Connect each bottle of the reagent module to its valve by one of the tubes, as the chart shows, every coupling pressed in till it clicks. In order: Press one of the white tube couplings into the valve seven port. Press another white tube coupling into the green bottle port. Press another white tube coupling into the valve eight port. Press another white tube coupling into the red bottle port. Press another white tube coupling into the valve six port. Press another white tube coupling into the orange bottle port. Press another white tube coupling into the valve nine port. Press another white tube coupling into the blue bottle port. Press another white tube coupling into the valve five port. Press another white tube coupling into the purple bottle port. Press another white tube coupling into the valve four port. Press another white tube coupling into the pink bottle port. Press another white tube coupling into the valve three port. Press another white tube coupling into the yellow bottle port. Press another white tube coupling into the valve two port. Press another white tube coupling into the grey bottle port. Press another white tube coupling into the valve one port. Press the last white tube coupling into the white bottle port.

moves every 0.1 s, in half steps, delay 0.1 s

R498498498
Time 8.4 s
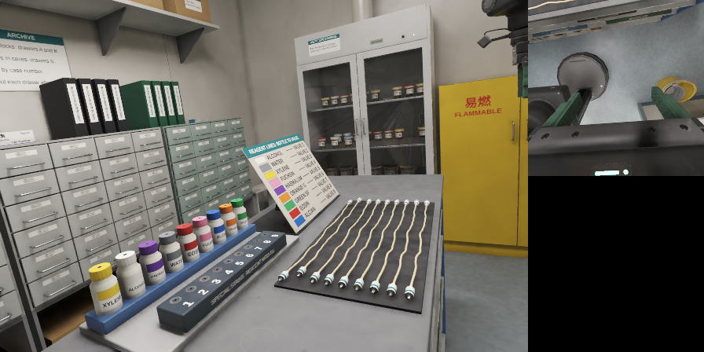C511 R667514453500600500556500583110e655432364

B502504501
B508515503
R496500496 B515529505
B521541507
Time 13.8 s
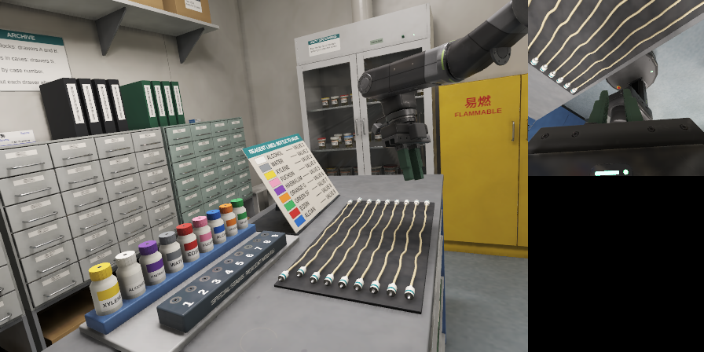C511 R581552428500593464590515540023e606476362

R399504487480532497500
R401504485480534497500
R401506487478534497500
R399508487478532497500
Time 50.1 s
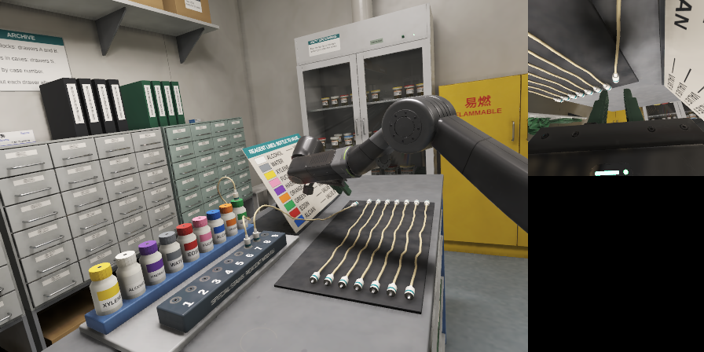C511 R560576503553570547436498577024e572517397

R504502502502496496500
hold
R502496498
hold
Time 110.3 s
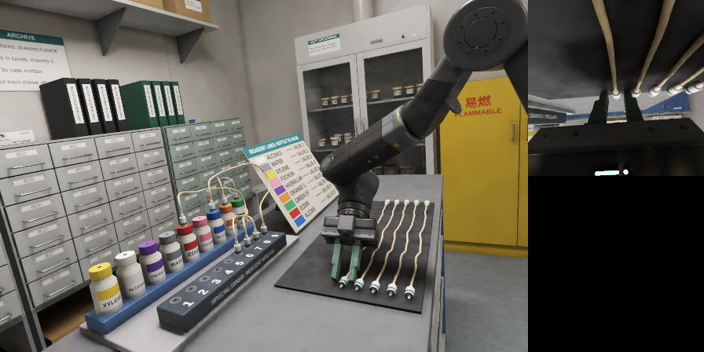C511 R529588391463567435587500450016e586485369

R500498498
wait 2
R500490498504496500500
R498480500510494503500
R494470502518488505500
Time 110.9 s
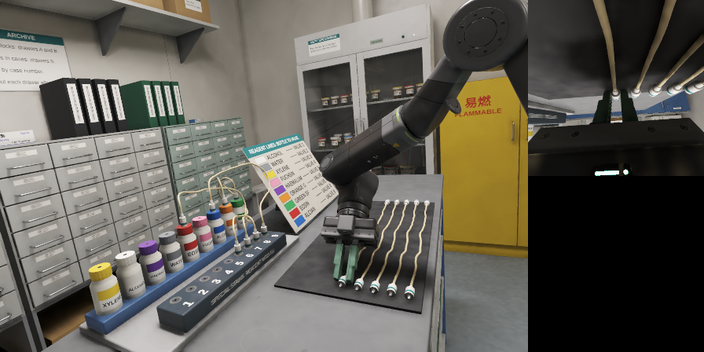C511 R528588391464567436587500451014e586485369

R490462503524482505500
R484462505528480505500
R480464505530480508500
R476468507530478508500
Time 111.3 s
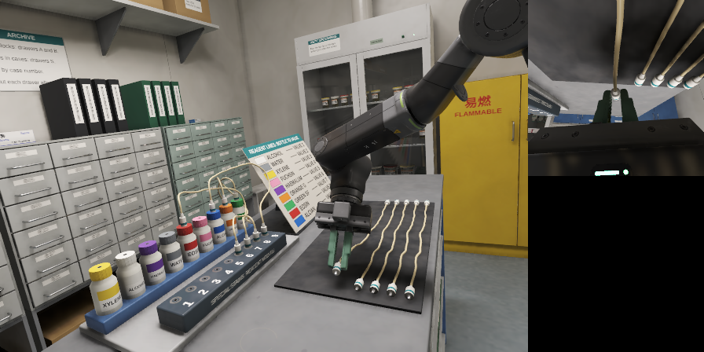C511 R526581392468576443592511463014e588481362

R472470509532478508500
R470474508532480508500
R468472508532480508500
R465474510530478508500
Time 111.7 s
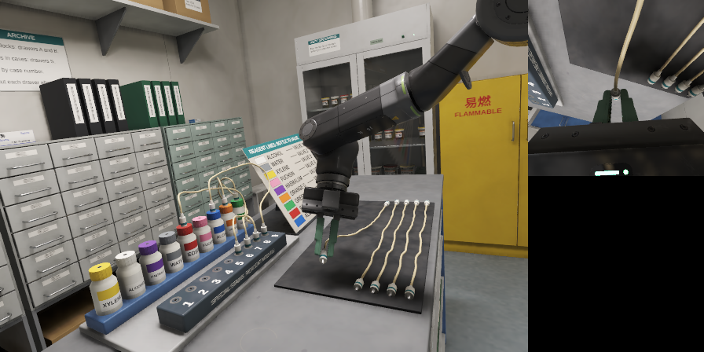C511 R520575394471586457596523482014e589479355

R463478510530478508500
R461480512530478508500
R461480512532478508500
R461482512532480510500
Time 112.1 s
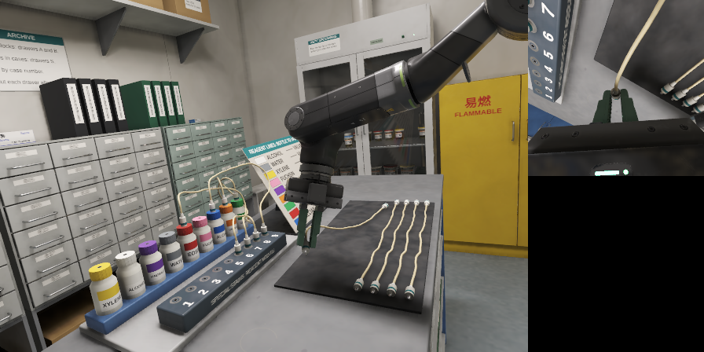C511 R512570396472592472595530504014e587478351

R461482510530480510500
R459484512530478508500
R457488514532478508500
R457490512532478508500
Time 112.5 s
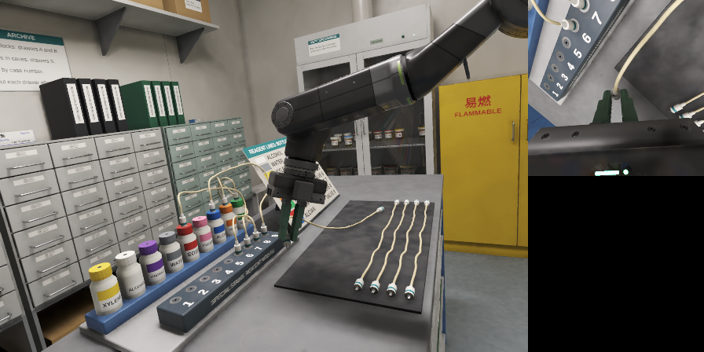C511 R504566399470594487592532524014e586478348

R457488512530480508500
R457490514530480508500
R455494514532478508500
R455498514532478510500
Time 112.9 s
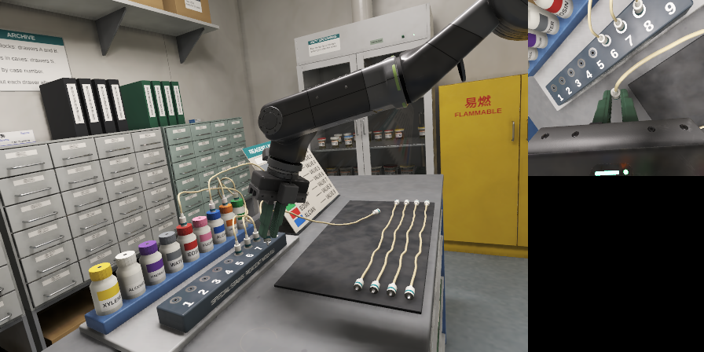C511 R494564402466594503584529545014e583478345

R457500514530478510500
R457500516530478508500
R457504516532480508500
R459510514532480510500
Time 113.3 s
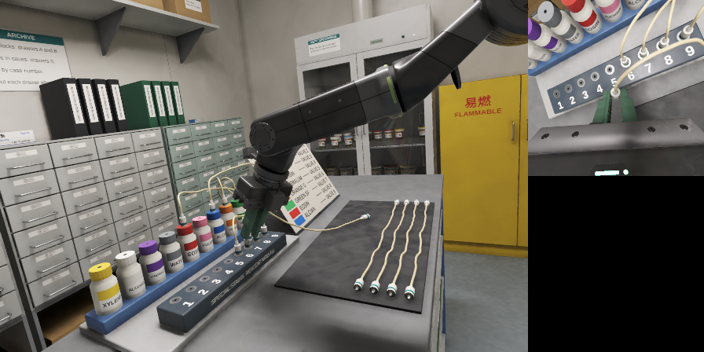C511 R483564406457588519572520567014e579480344

R463514514530478510500
R465516514530480508500
R471520515528482507500
R480516509520486505500
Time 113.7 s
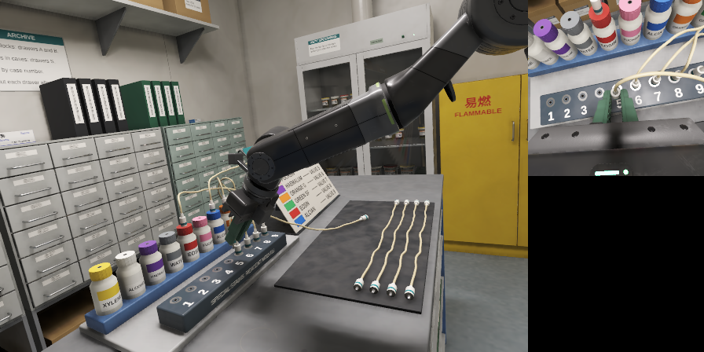C511 R474567409448580531560507580014e574482344

R490510505514490503500
hold
R502502500502498502500
hold
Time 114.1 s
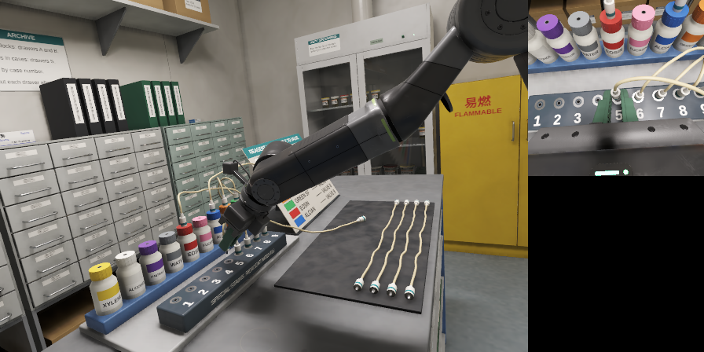C511 R471570410444575535553500585014e572484345

R502498500
hold
hold
R502510500
R502522500
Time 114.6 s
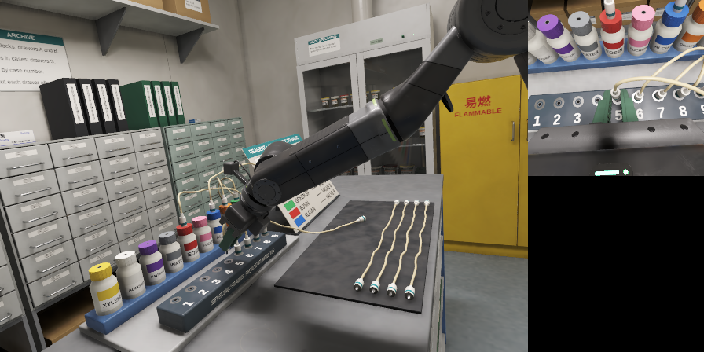C511 R471570410443574535553500585014e572483345

R502524500
R502520500
R502518498
R502522496
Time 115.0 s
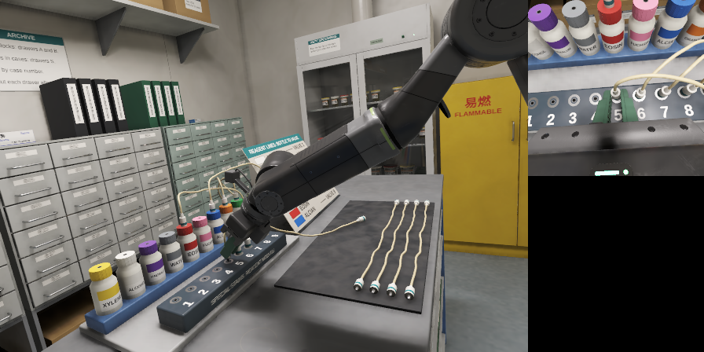C511 R471575411443574535553500585014e570485346

R502526498
R502530498
R502530498
R502520498
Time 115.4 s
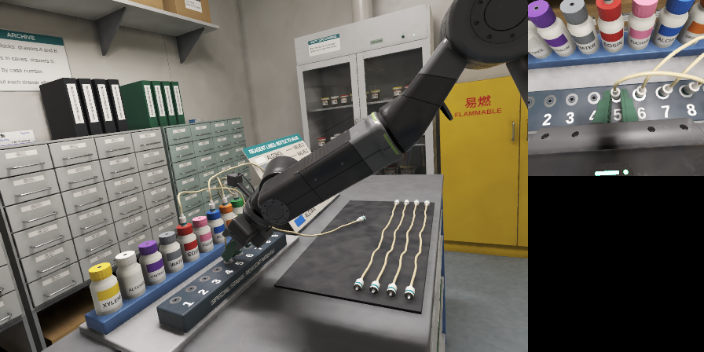C511 R471576411442573536553500585014e569486346

R502508498
R502496498
R502494498
hold
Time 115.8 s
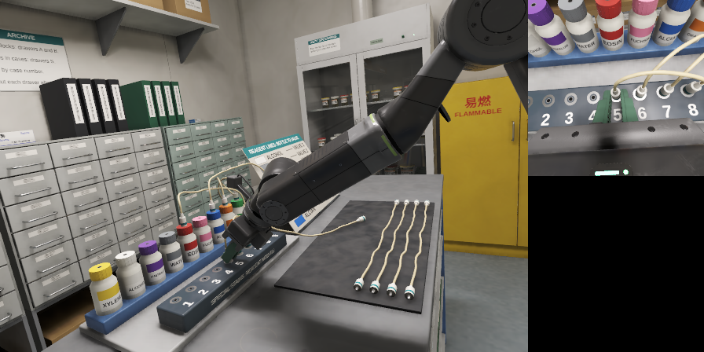C511 R471577411443574536553500585014e569486346

hold
R502494496500500500510
R502494496500500500509
hold
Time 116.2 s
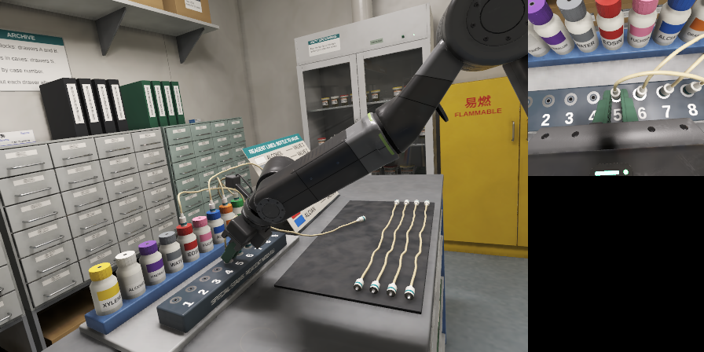C511 R471577411444575535553500585014e569486346

R504496498
R506496498
R512488497
R524476495500498496500
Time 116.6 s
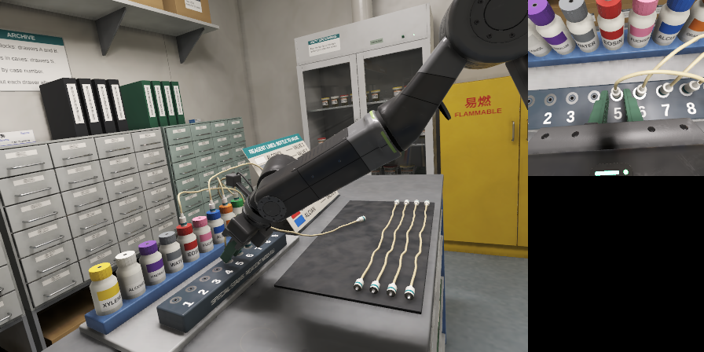C511 R471576410443575535553500585023e570485346

R540464496501494490500
R552460503499490480500
R562464509499486472500
R565472517500482468500
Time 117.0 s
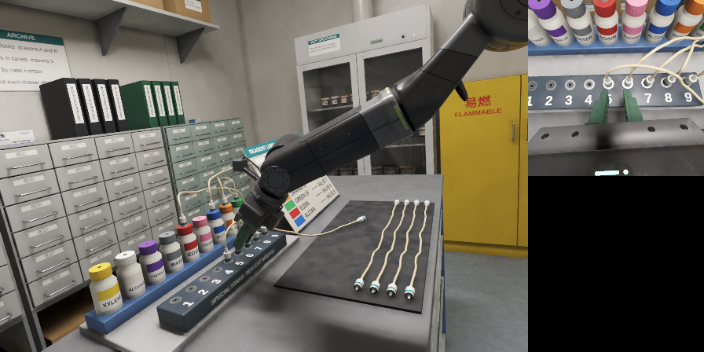C511 R480569410450580532548494588023e577481344

R567476526500482466500
R564482531500482466500
R566486536500482466500
R566490540500482464500
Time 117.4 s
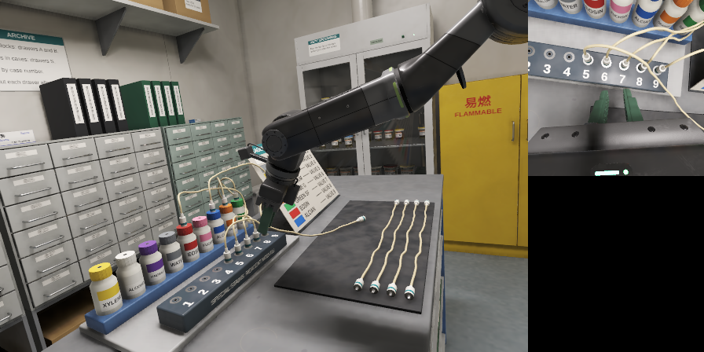C511 R494565416466590527532484593023e581479346

R564494543500482464500
R562498545502482464500
R562500545502484466500
R562500547500484466500
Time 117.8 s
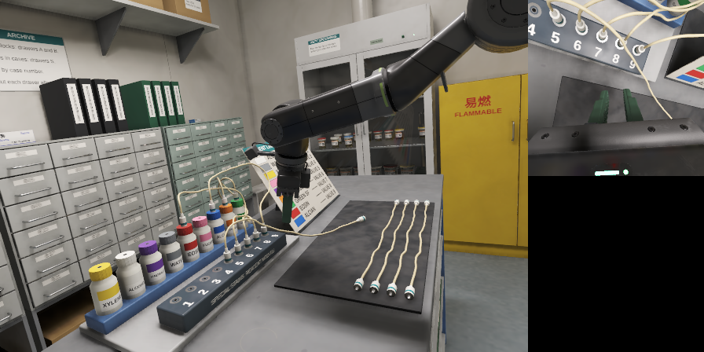C511 R508564426488596524514478597023e581481351

R561502549500482466500
R559504549502482464500
R559504549502482464500
R558506549500482466500
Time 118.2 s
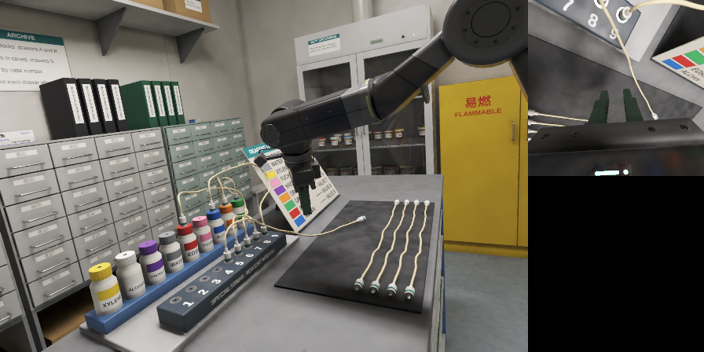C511 R519564435507597524497476597023e578484357

R557508551500482466500
R555510551502482466500
R553510551502482466500
R555512551502482466500
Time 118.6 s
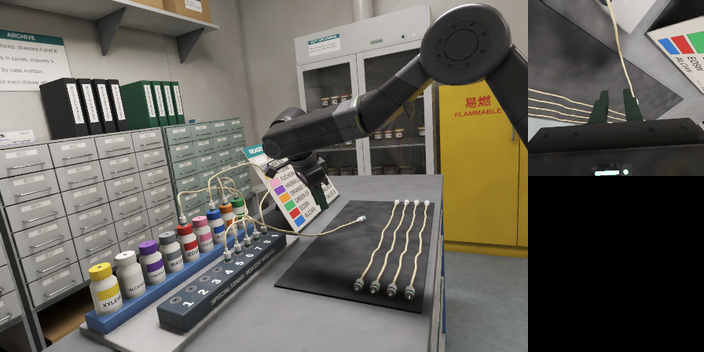C511 R533567448530591527476480595023e574489364

R553514551502482466500
R554516549502482466500
R552518549502482466500
R548522547502484466500
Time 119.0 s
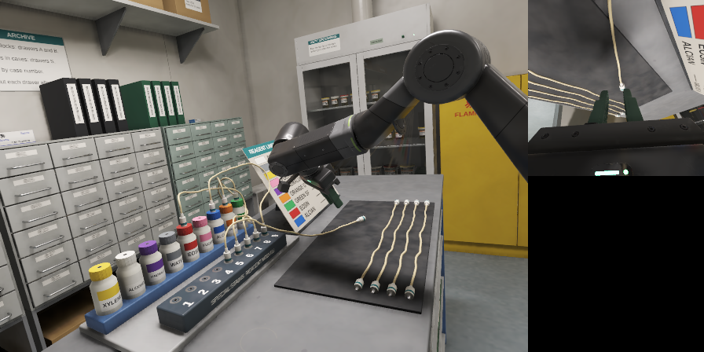C511 R544570459548581533459488590023e571495371

R544528542500484468500
R534526532499486472500
R525520519501490480500
R514512509503494490500
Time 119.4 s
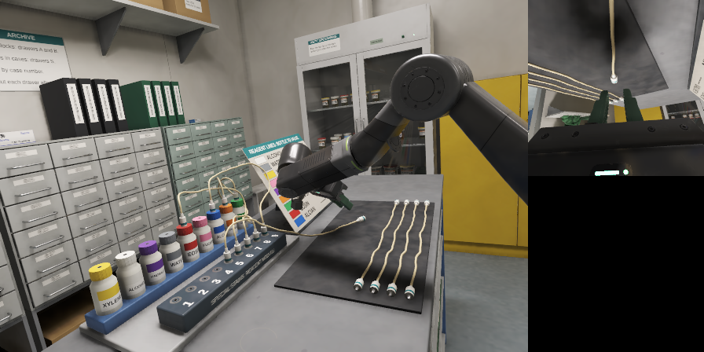C511 R552576468561569539448499585023e569501378

R506502502502496496500
hold
R500498498500500500500
hold
R510502503500502500500
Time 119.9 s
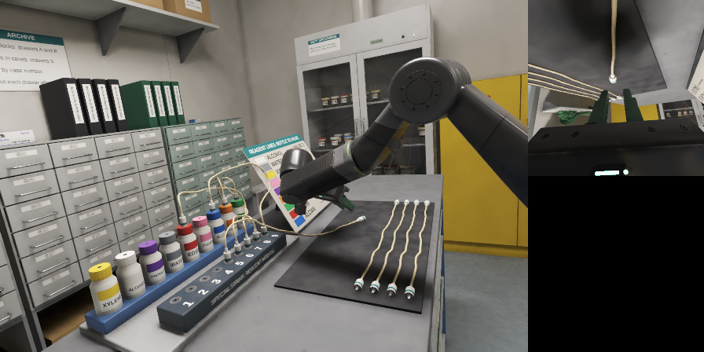C511 R553577469562567541446500584023e569502379

R528508509500504500500
R543520516500506500500
R547530518500508500500
R537534514500506500500
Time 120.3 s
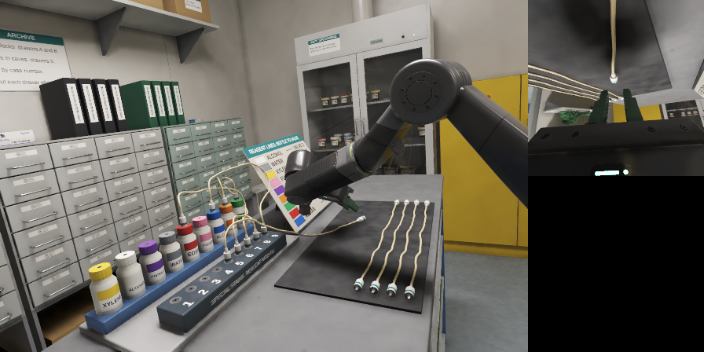C511 R559579471563567539448500585023e570503381

R520534507
R508526500
R502520498
R500512498
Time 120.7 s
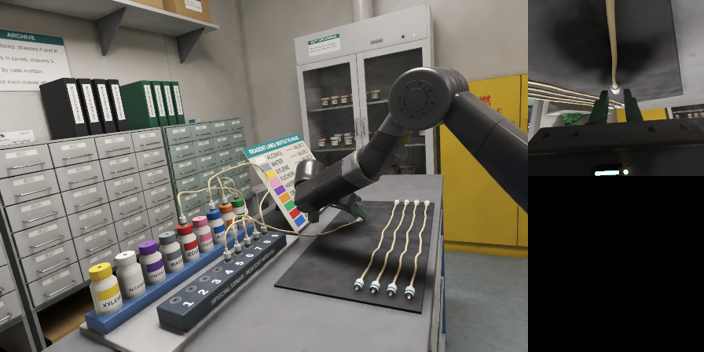C511 R564586474565567537450500587023e571505385

hold
hold
R500498496500500500477
hold
hold
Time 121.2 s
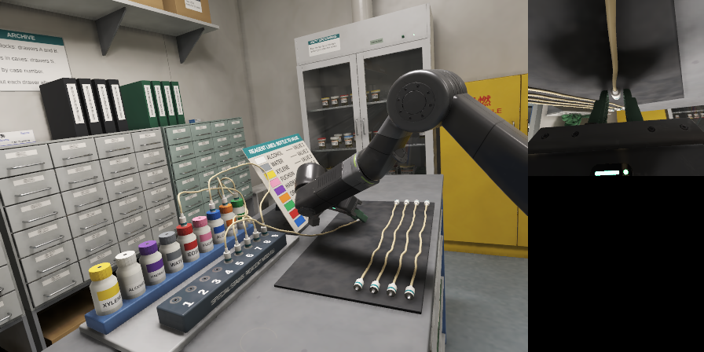C511 R564588474565567537450500587023e570506385

hold
hold
hold
R496484496500502504500
R488466491502504508500
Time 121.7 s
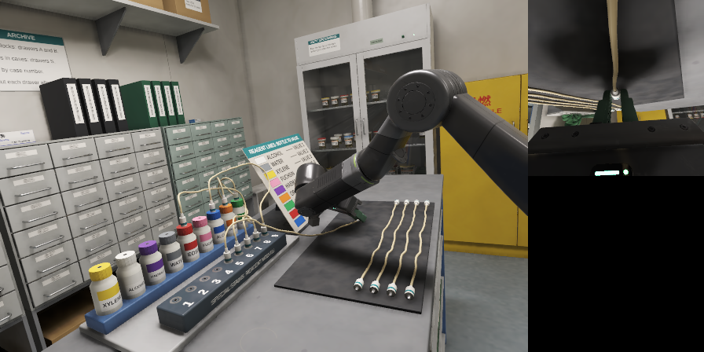C511 R563588474564567537450500587014e570506385

R471444478501508516500
R454432468501512524500
R436432459500516530500
R424438452500518532500
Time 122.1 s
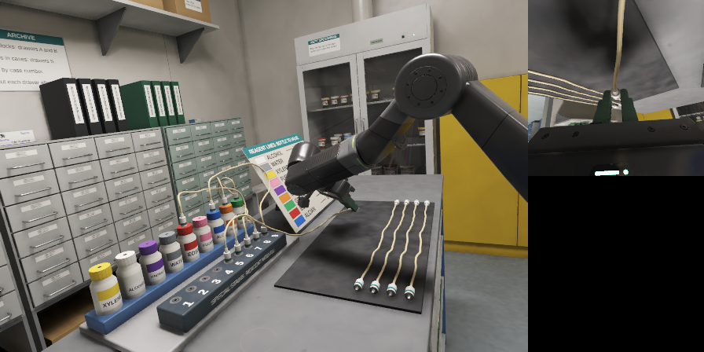C511 R556576469557575533457493590014e572501380

R415446445500518534500
R413452443500518534500
R409458443500516534500
R405464443500516534500
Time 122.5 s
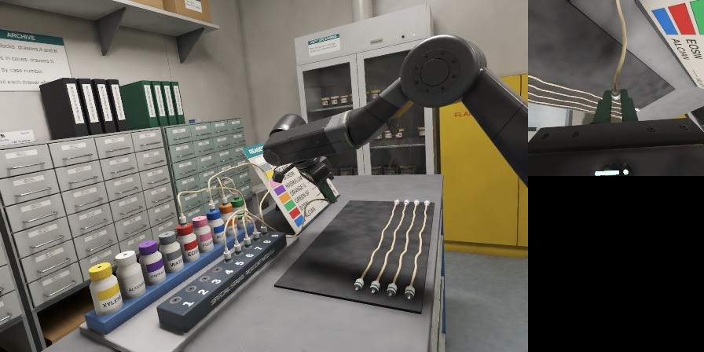C511 R537565457540588527473483595014e571496373

R405468441500518534500
R405468441500518534500
R403470443500518536500
R401474443500516536500
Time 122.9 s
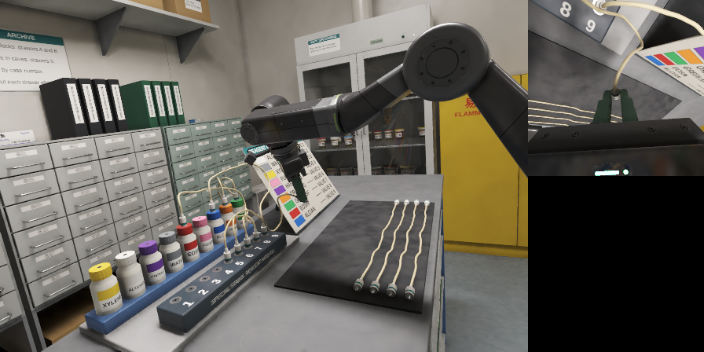C511 R519559446523594524488479597014e568494366

R401476443500516536500
R401478443502518534500
R401478445502518534500
R399480445500516536500
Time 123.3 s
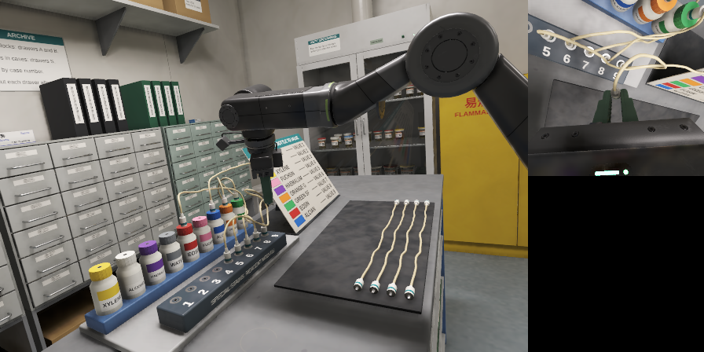C511 R494554432498597523509477597014e566493360

R399480447500516536500
R399482447500518536500
R399486447502518536500
R399488449502516534500
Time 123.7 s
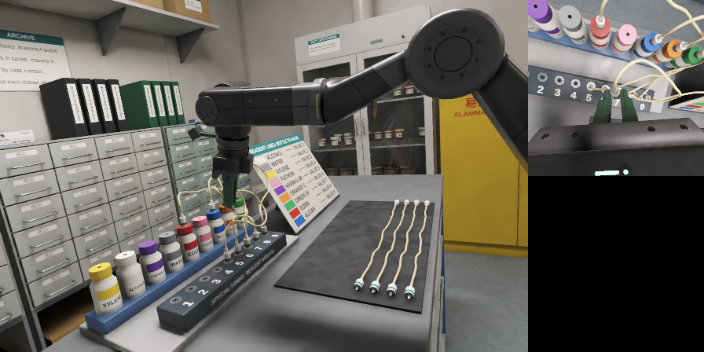C511 R472550420476594524527482595014e562493354

R396490450502516534500
R396494452500516536500
R400496457502516536500
R406502463502516532500
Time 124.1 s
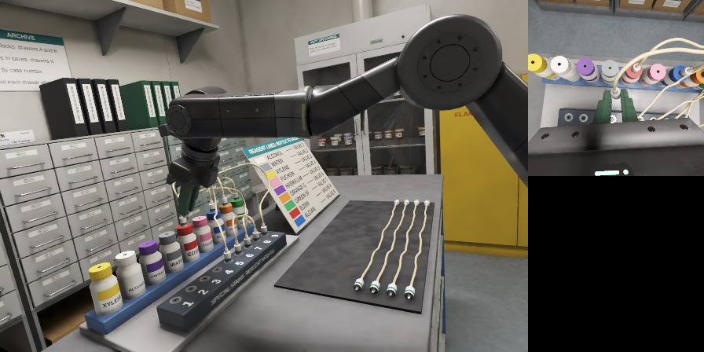C511 R449548409457585529543491590014e556496348

R419510472501514528500
R437516483501510522500
R460512494501506516500
R480510499501504510500
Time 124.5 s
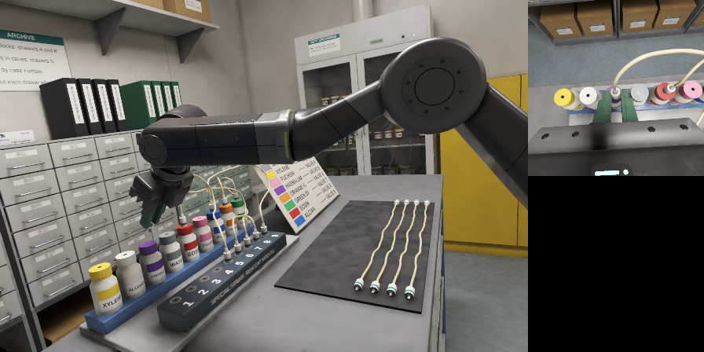C511 R433551404445576534552499585014e549502344

R494504502
hold
hold
hold
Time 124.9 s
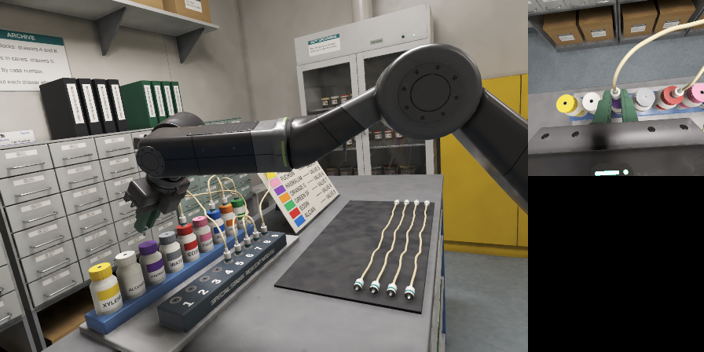C511 R431552404443574535553500585014e548503344

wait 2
R504498502
hold
R504498502
hold
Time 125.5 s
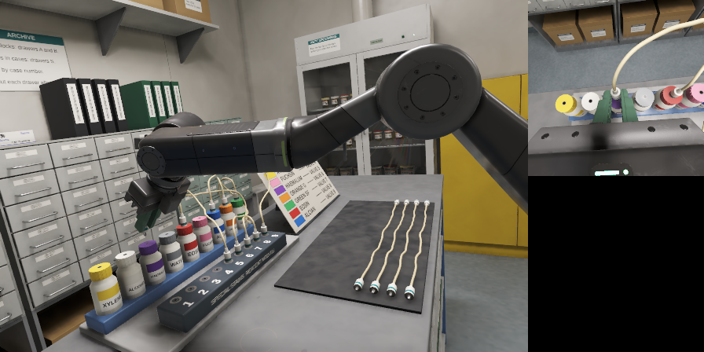C511 R431552404443574535553500585014e548503344

hold
R502510500
R502522500
R502524500
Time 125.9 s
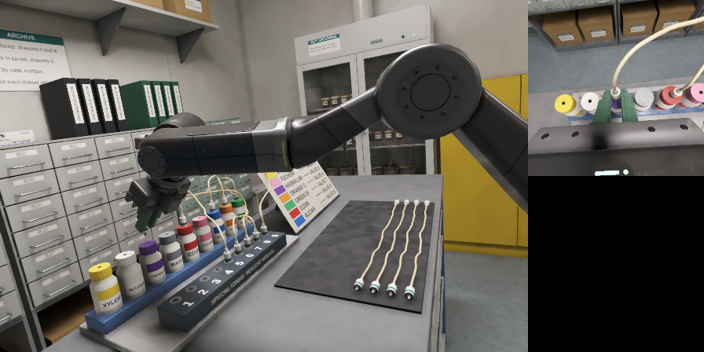C511 R431553404443574535553500585014e548503344

R502520500
R504520498
R504522498
R504526498
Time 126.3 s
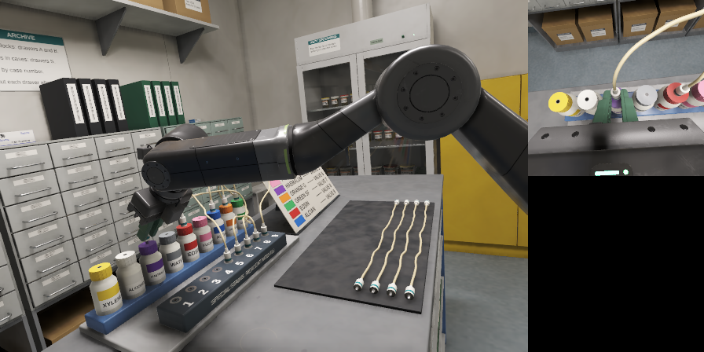C511 R431557404442574536553500585014e548503344

R504530498
R504530500
hold
R504508500
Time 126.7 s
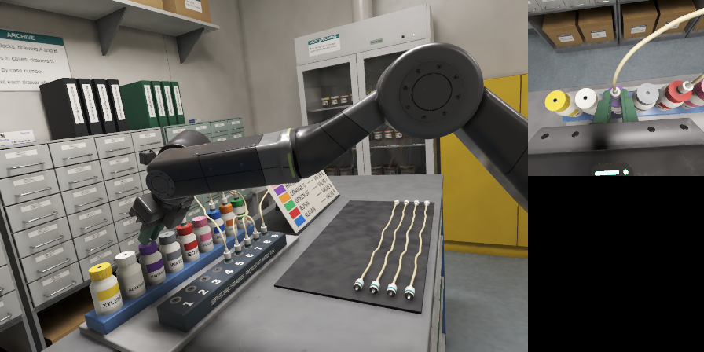C511 R431559404442573536553500585014e548503344

R504498500
R504494500
hold
hold
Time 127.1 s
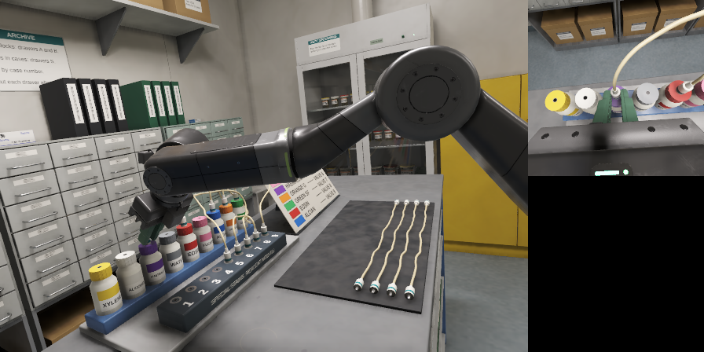C511 R431559404443574535553500585014e547503344

R504494500500500500510
hold
hold
hold
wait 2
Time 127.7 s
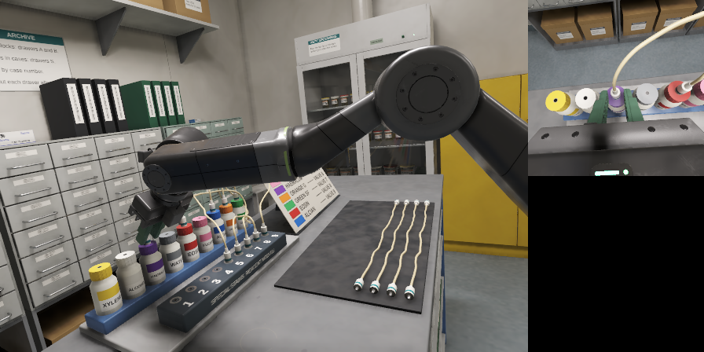C511 R431558404443574535553500585024e548503345

R504498496
R512490495
R526478491496502500500
R545468486490506499500
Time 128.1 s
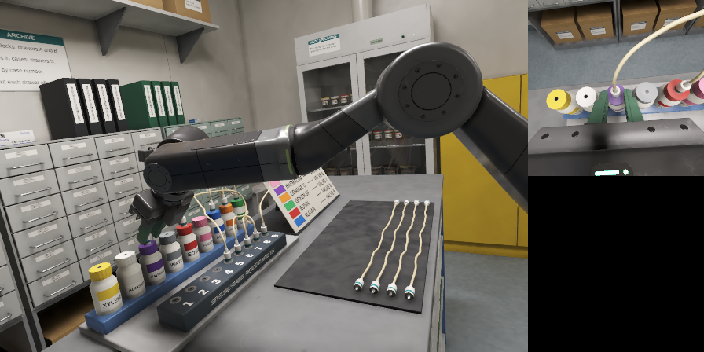C511 R432558404443574535553500585024e549502344

R559466483484512497500
R567472485478518495500
R571480488472520493500
R575486490470520492500
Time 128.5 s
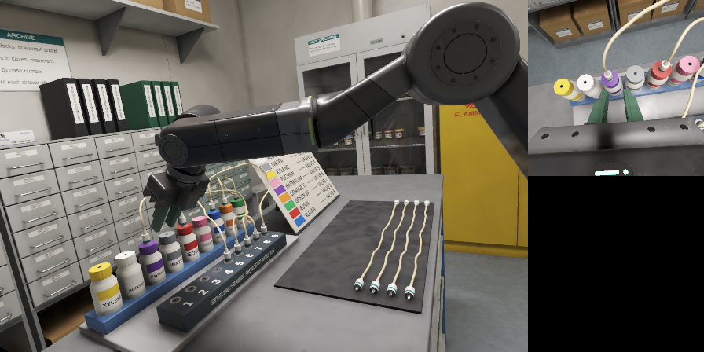C511 R443551401448579531560508579024e557494343

R575492492468522492500
R574496494468522492500
R574500494470522492500
R576502494470522492500
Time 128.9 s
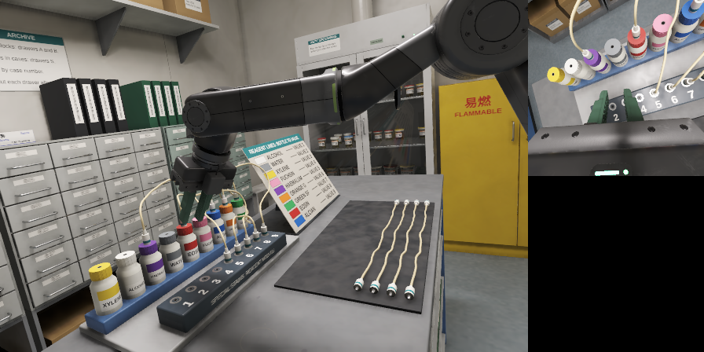C511 R459550399456588520573521565024e566487343

R574504494468522492500
R572506496468522492500
R572508496470520492500
R574510498470520492500
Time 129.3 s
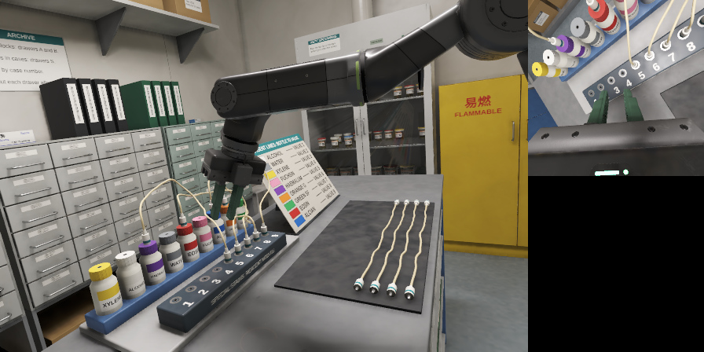C511 R475551398463593506583530546024e574482345

R574512498470522492500
R572514498468522492500
R570514496468522492500
R568514498470522492500
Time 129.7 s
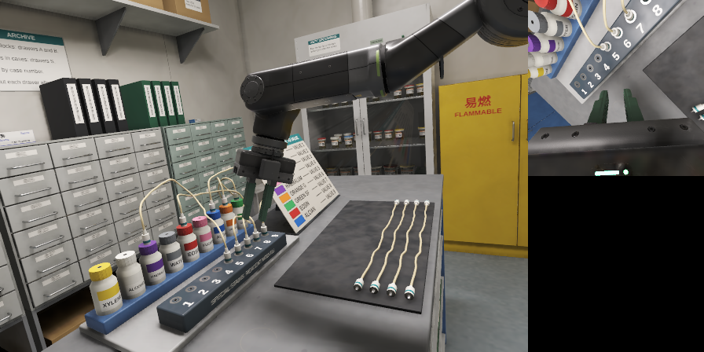C511 R491554397468594490591534525024e581479347

R570514498470520492500
R570518498470520492500
R568518498470522492500
R566518497470522492500
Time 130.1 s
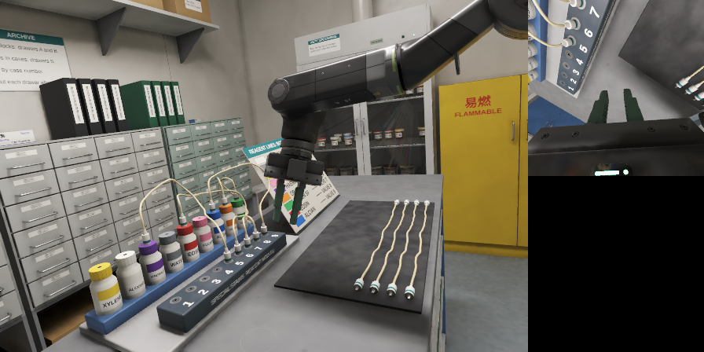C511 R505557397470592474595531502024e587477350

R566520497470522492500
R566524497470520494500
R566524497470520494500
R564524497468522492500
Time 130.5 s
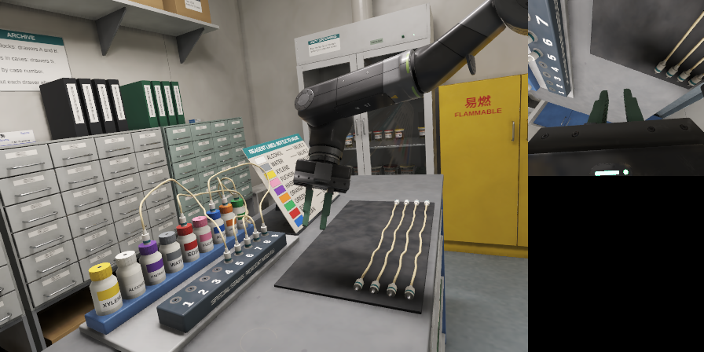C511 R520562397469586459595525480024e592477353

R560528497468522492500
R558532497470520492500
R554534495472520493500
R547538490472520495500
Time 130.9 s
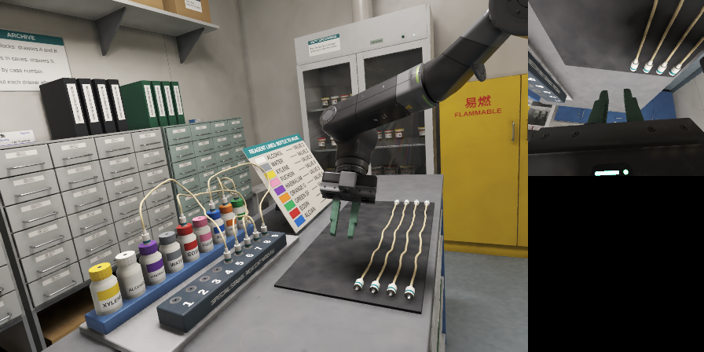C511 R533569397466576445591513460024e595477359

R533536490476516495500
R519528491484512495500
R508516492490508497500
hold
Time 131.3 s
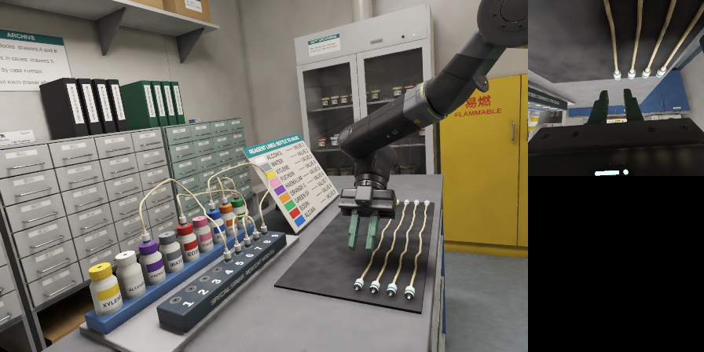C511 R540576395461568438585501448024e596480365

hold
hold
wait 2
R500498496
R498498496
